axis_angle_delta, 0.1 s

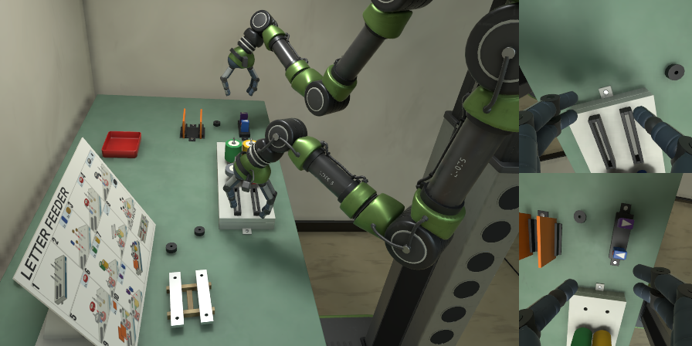R 402 -621 177, 0 0 -100, -97 -25 0, 62, tips 0 -40 145, 12 39 147, -12 39 147. L 401 -79 97, -1 -1 -100, 94 -35 0, 62, tips 0 40 145, 12 -39 146, -12 -39 147. Base. Camera 513 773 773, -13 -82 -55, -99 9 9

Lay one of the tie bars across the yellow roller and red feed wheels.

right position: 0.0 0.0 0.0; gripper: 6.3; thumb: 0.0 0.0 0.0; index: 0.0 0.0 0.0; middle: 0.0 0.0 0.0
left position: 2.5 6.2 -1.5; rotation: 0.05 -0.05 1.00 7.5; gripper: 6.3; thumb: 0.0 0.0 0.0; index: 0.0 -0.1 0.0; middle: 0.0 -0.1 0.0
base: 0.0 0.0 0.0
